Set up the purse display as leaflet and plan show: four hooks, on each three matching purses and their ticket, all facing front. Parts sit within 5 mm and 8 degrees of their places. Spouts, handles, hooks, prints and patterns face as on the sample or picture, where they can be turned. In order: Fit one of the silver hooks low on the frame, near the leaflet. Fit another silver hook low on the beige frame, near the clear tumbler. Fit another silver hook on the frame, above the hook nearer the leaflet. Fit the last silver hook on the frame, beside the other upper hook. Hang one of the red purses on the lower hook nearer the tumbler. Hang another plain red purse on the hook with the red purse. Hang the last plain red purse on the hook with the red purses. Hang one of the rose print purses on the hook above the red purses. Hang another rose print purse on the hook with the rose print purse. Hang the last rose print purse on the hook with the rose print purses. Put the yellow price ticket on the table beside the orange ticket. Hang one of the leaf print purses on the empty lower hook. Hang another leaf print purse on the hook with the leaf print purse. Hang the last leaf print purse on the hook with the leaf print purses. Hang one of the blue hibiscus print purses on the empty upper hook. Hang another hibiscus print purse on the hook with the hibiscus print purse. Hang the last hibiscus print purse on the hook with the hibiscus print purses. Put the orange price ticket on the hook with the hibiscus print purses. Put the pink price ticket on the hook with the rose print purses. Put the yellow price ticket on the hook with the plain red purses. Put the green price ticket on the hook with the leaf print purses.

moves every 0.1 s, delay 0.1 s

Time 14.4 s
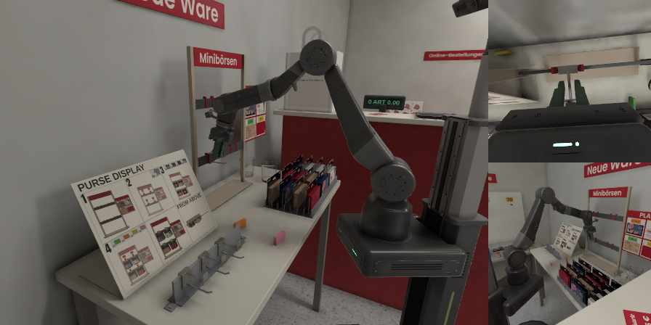C517 R473580534475596513548501588019e560486480

R506471496500500500521
R505465494
R505466490
R506481479501500500500
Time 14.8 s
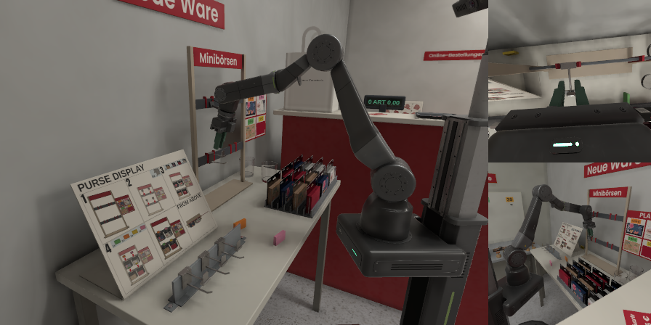C517 R475567532474596513548501588025e566482477

R507498468
R508512459
R509520454500500501500
R510522453
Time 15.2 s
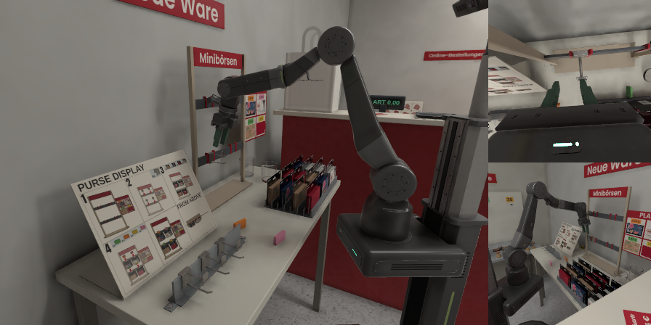C517 R477568518474596514548500588040e571478470

R510522453
R510522454
R510522454
R510522454
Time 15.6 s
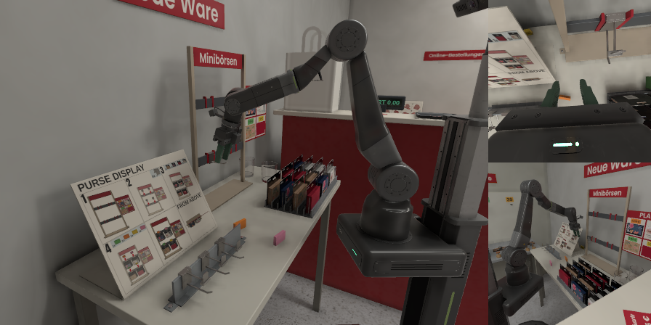C517 R481578498474595515549500587040e573477462

R510522454500500501500
R510522454
R510522454
R510522454
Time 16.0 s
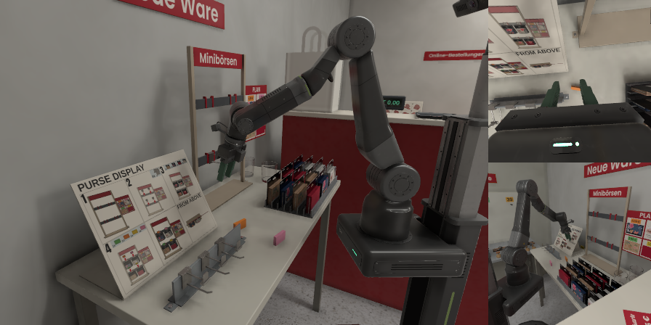C517 R485588477473595515549500587040e573477455

R510522454
R510522454500499501500
R510522455
R510522455
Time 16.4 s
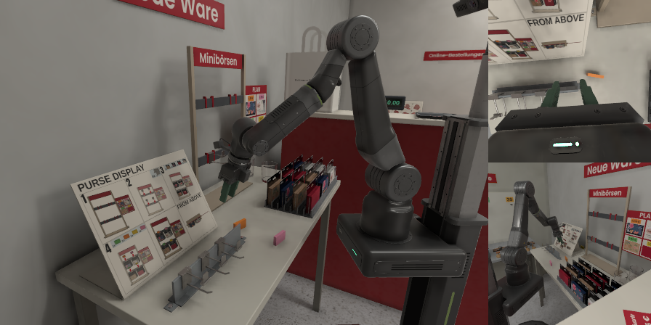C517 R489598457472595515548500588040e570478446

R510522455
R509522456
R509520459500500501500
R507515470
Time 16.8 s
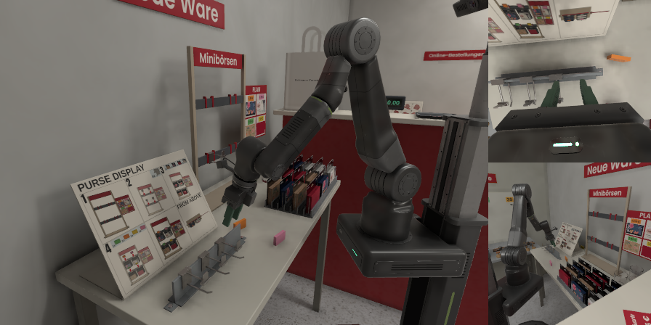C517 R493608438472595516548500588040e566482436

R505509481
R502503492
hold
R501499501
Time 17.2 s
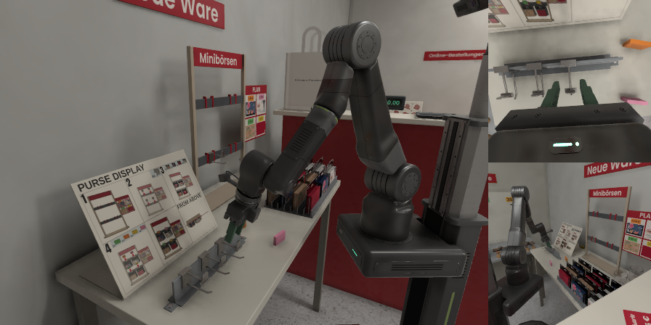C517 R494612430471594516548500588040e565484432

hold
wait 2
R501500502
R501500503
hold
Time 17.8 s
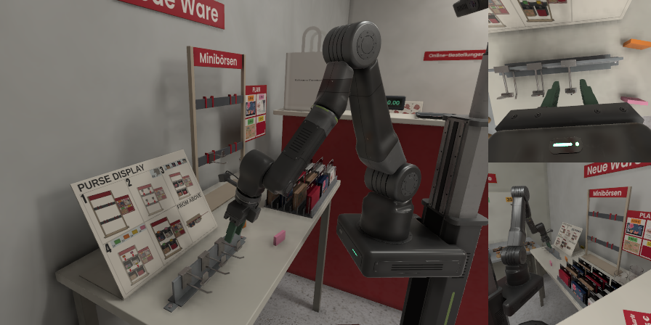C517 R494612431471595516548500588040e565484433

hold
hold
R500502501500500500484
R499505501
R497510502
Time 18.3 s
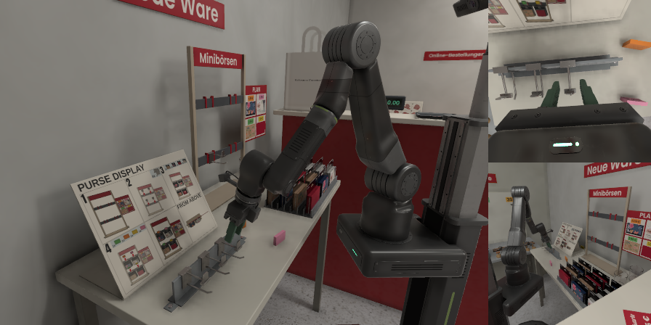C517 R494613431471595516548500588040e564484432

R496514503
R496516504
R496515503
R497510502
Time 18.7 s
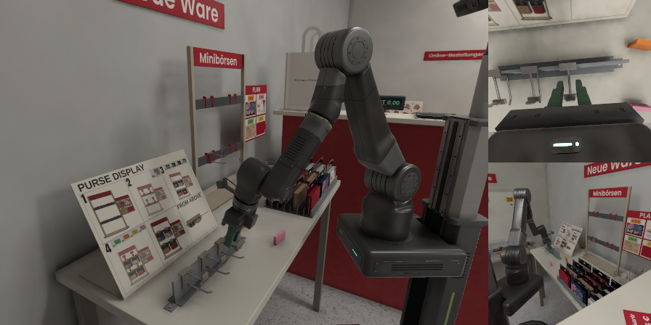C517 R492619432471595516548500588024e558488431

R499505501
R500502501
hold
R501500501
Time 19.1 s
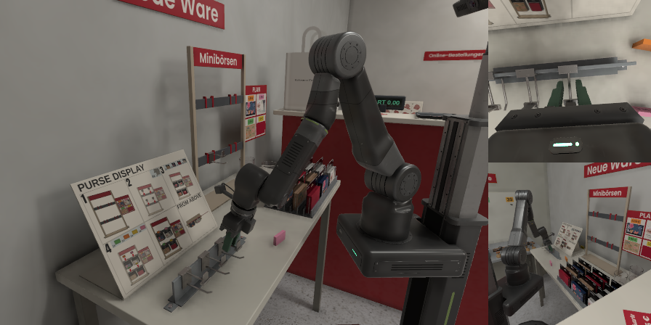C517 R491622432471595516548500588024e557489431

R501499501500500500476
hold
hold
hold
hold
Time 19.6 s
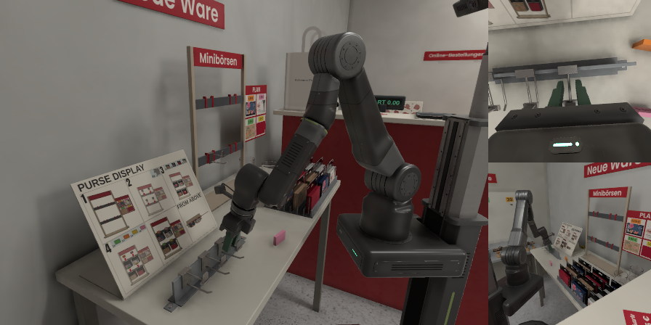C517 R491621432471595516548500588004e557489431

hold
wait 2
R501496500
R502491500
R502483501
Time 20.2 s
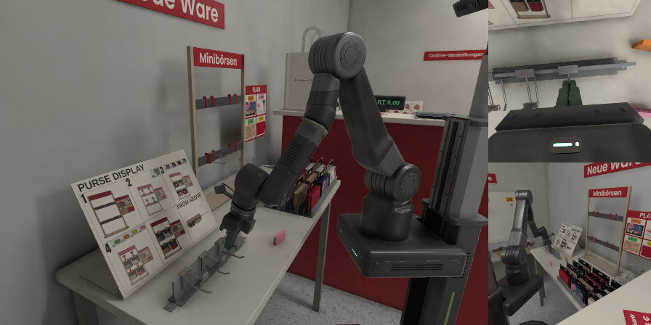C517 R491621432472595516548500588003e558489431

R501476501
R501473501
R501472504
R502473515
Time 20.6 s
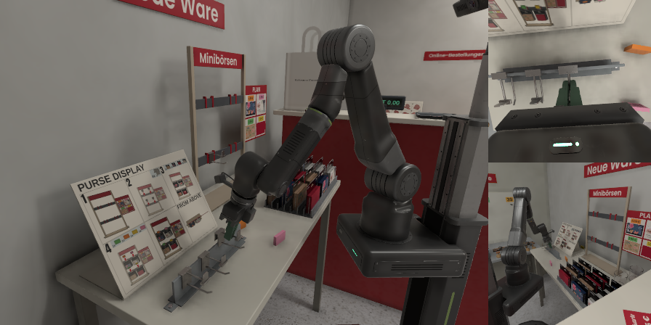C517 R491611433471595516548500588003e565483434

R504475527
R506477539
R506478547500500499500
R507479550
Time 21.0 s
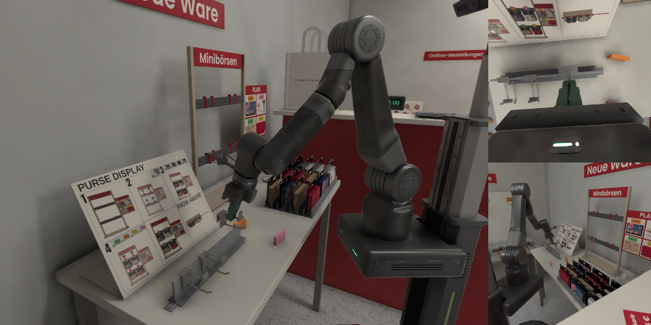C517 R493600446472595515548500588003e573477444

R507479550
R507479549500501500500
R506479549
R506479549
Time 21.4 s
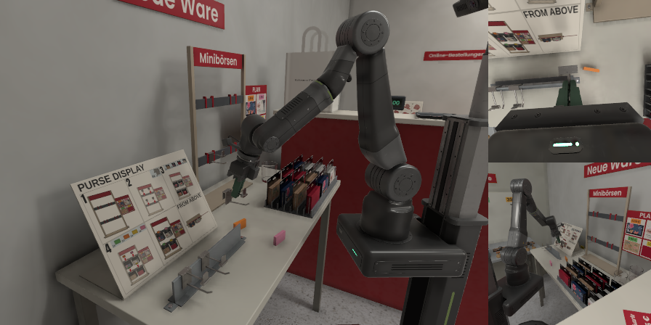C517 R495591467472595514548501588003e580474454

R506478549
R507478549500500499500
R507479549
R506479549
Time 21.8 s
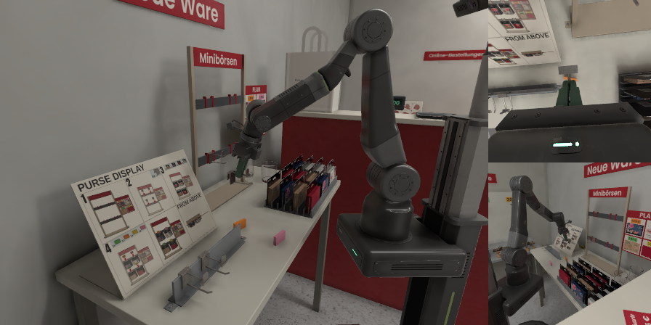C517 R498582489473595514548501588003e586472461

R506478549
R506478549
R506479548
R506481548500500499500
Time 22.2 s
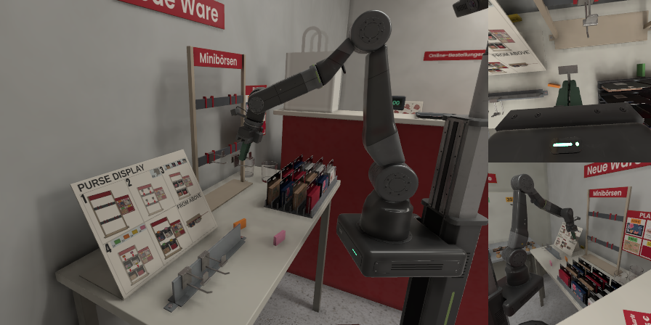C517 R500573511473595514548501588003e588472466

R505482549
R501486550
R497492551
R494497551
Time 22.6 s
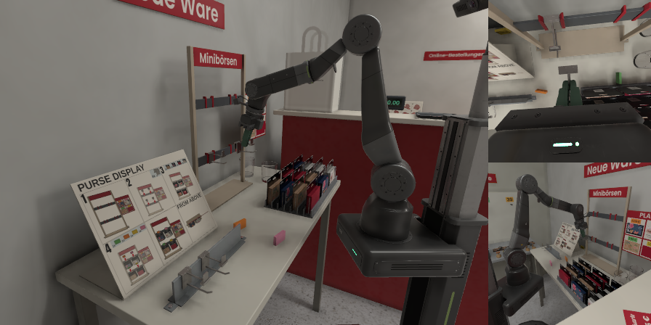C517 R501566533474596513548501588003e583474475

R492499551
R492499552
R492499552500500499500
R493499550
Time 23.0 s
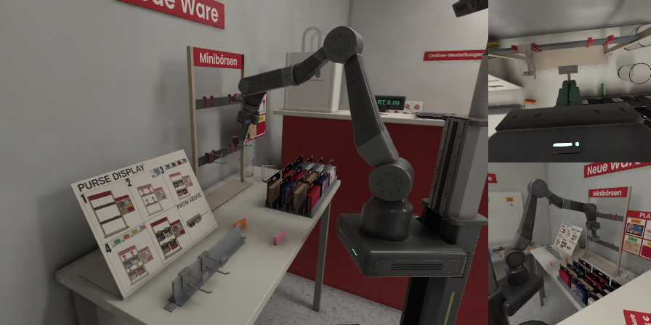C517 R498566556475596513548501588003e574481488

R493499546
R496498534
R498498520
R499498508
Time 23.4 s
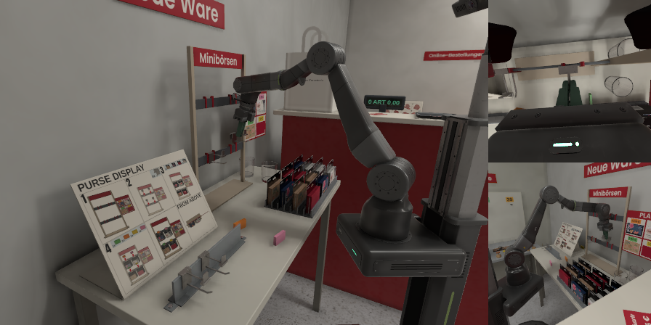C517 R495566574475596513548500588003e568488498

hold
hold
hold
hold
hold
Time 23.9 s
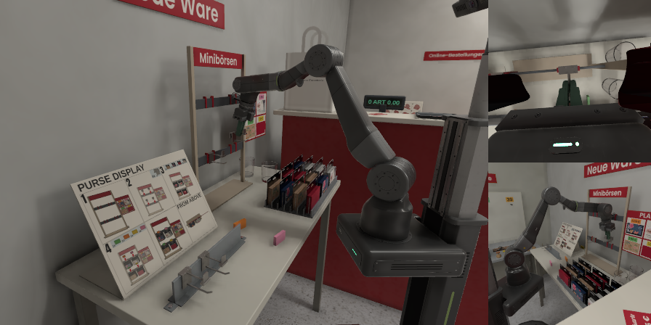C517 R495566575475596513548500588003e567488498

R502499497
hold
hold
hold
R501501499
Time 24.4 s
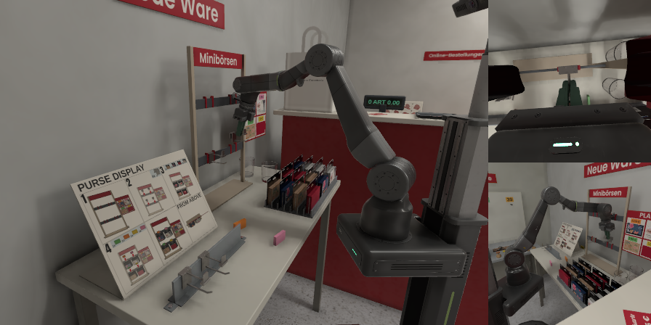C517 R495566575475596513548500588003e568488498

R501505499
R501510499
R501512498
R501513498
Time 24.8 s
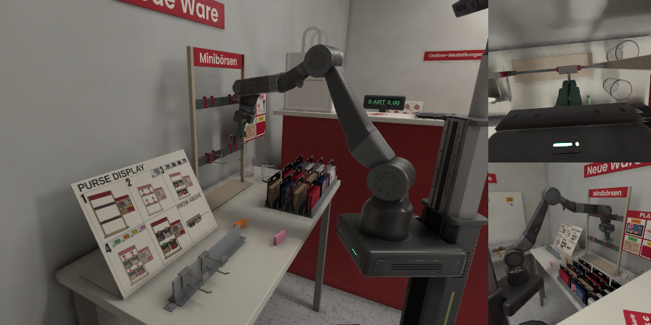C517 R495570575475596513548500588003e567489498

R501513499
R501512499
R501512499
R501512499
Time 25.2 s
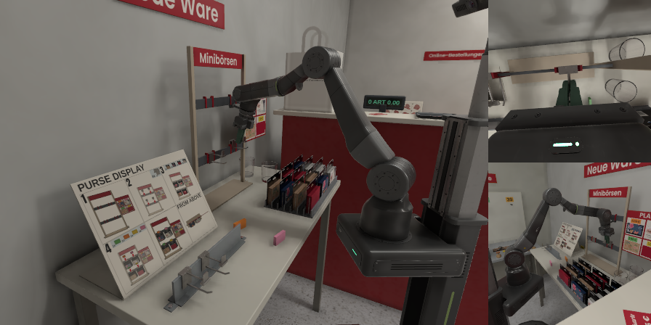C517 R494576575475596513548500588003e566490499

R502512499
R502508499
R502505498
hold
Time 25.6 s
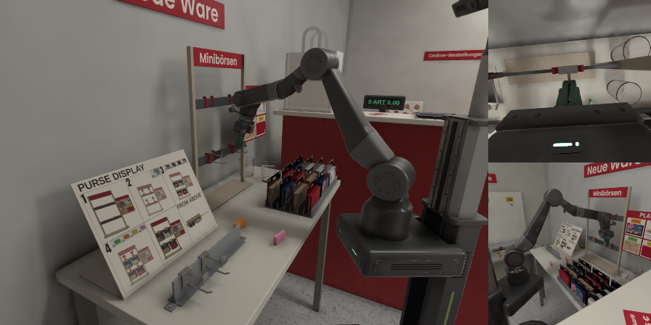C517 R494581575475596513548500588003e565491500

hold
R502499499500500499516
hold
hold
hold
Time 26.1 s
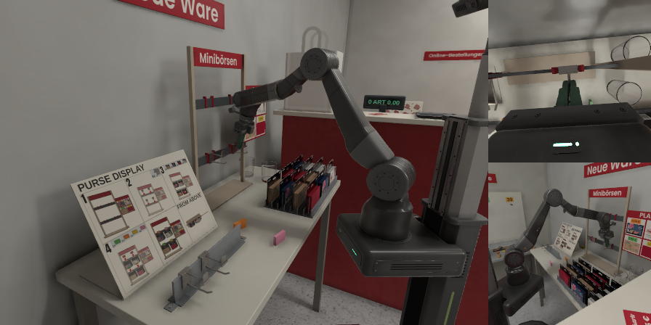C517 R494581575475596514548500588003e565491500

hold
hold
hold
hold
R502495498
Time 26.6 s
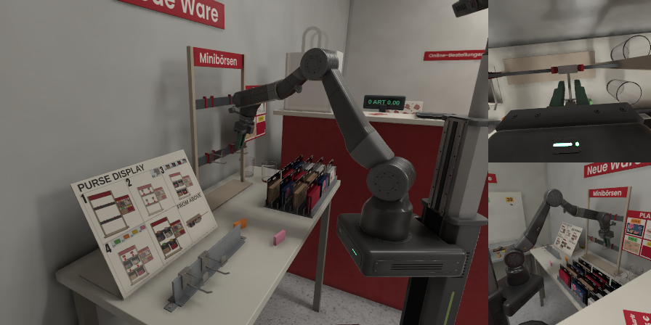C517 R495581575476596514548500588019e565491500

R503488497
R505477497500500501500
R506469496500500501521
R505464492
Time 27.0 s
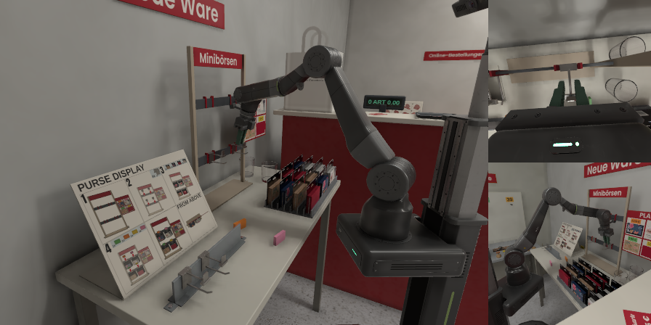C517 R496572574475596513548500588019e568488498

R502466487501500501500
R499480475501500502500
R498497462
R498508453501500501500
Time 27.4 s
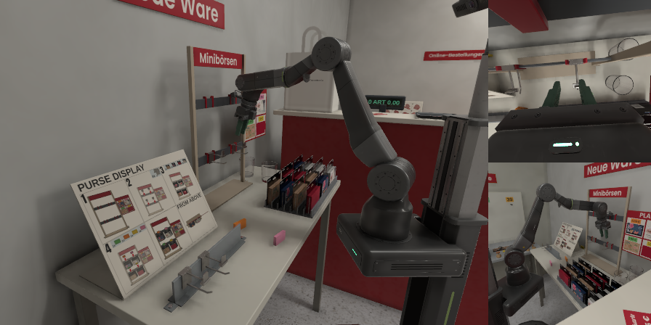C517 R496564564473595514548500588040e573482490

R498514449501500502500
R498516447
R497516448501500501500
R497515448501500502500
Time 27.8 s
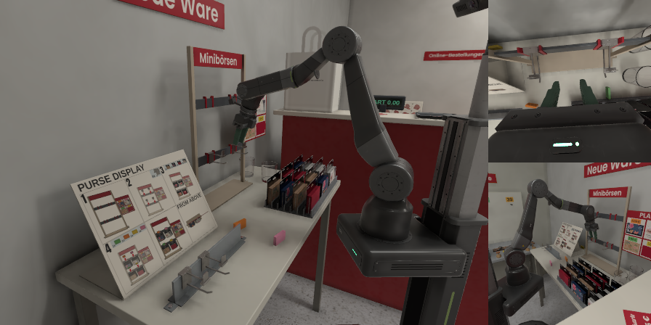C517 R494571541471594516548500588040e577477479

R498515448
R498515448500500502500
R497516448501500502500
R497516448
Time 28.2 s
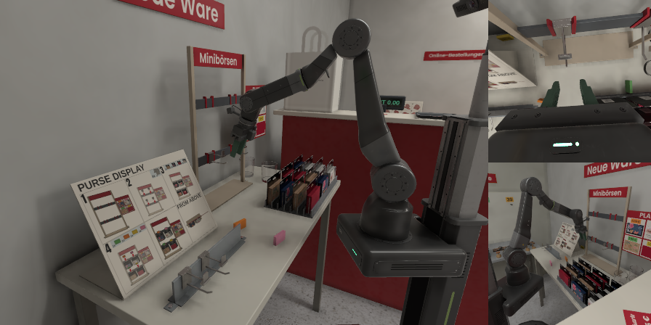C517 R493578519469593517548500588040e580475469

R498516448500500501500
R498516448500500502500
R498516449501500502500
R497516449
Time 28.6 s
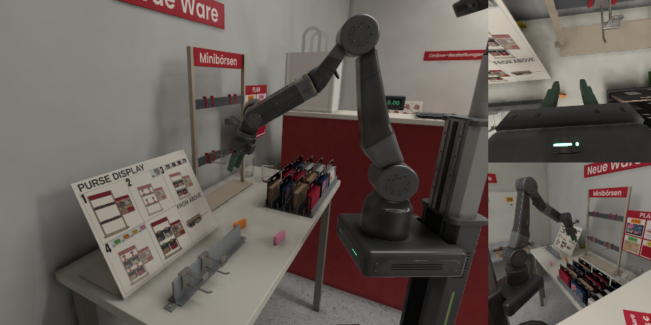C517 R491585496467592519549500587040e579474462

R497516448500500501500
R498516449500500502500
R498516449
R497516449500499502500
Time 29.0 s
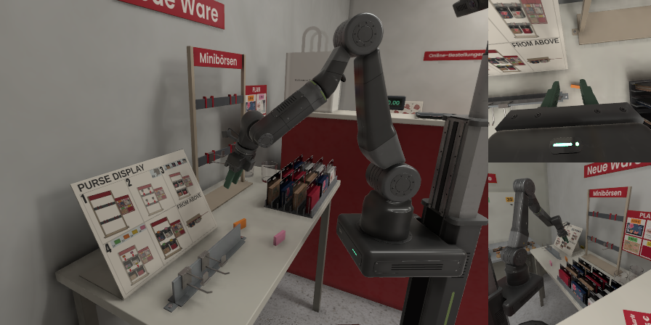C517 R490592474465592520549500587040e576475454

R497516449501500502500
R498516449501500502500
R497516449
R497516449500500502500
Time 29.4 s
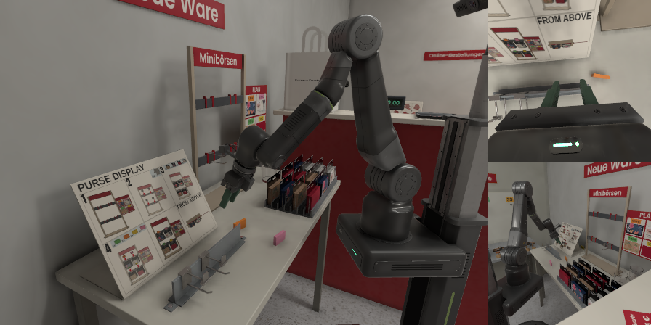C517 R488600451463590521548499587040e570479444

R497516450
R498516450500500502500
R497515450
R498515451500499501500
